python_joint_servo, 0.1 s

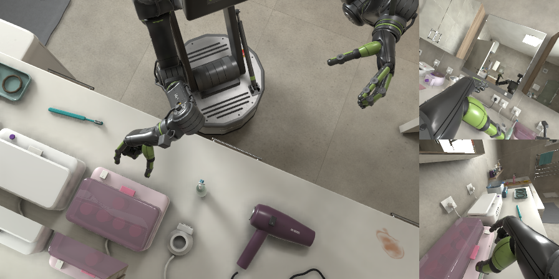R joints 23 2 3 115 -65 -110 108, 430 -431 129, 54 -54 -65, -71 -71 1, 51, tips 15 1 125, 15 91 125, 6 44 73, -10 41 64, -22 40 57. L joints 37 31 -4 123 72 -58 59, 471 104 363, 12 -96 -24, -93 -2 -35, 96, tips 15 12 123, 21 -106 124, 4 -106 125, -13 -107 122, -28 -104 102. Torso joints 425. Camera 633 -288 1089, -20 8 -98, 37 93 0
right.servo_j([0.402, 0.040, 0.061, 2.011, -1.134, -1.928, 1.881])
right.gripper.move(0.051)
right.move_thumb(0.015, 0.001, 0.125)
right.move_index(0.015, 0.091, 0.125)
right.move_middle(0.006, 0.044, 0.073)
right.move_ring(-0.010, 0.041, 0.064)
right.move_little(-0.022, 0.040, 0.057)
left.servo_j([0.641, 0.545, -0.067, 2.154, 1.249, -1.008, 1.024])
left.gripper.move(0.096)
left.move_thumb(0.015, 0.012, 0.123)
left.move_index(0.021, -0.106, 0.124)
left.move_middle(0.004, -0.106, 0.125)
left.move_ring(-0.013, -0.107, 0.122)
left.move_little(-0.028, -0.104, 0.102)
torso.move(0.425)

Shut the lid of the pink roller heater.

right.servo_j([0.538, -0.054, 0.106, 2.067, -1.276, -2.017, 1.587])
right.move_middle(0.006, 0.044, 0.074)
right.move_ring(-0.010, 0.041, 0.065)
right.move_little(-0.022, 0.040, 0.059)
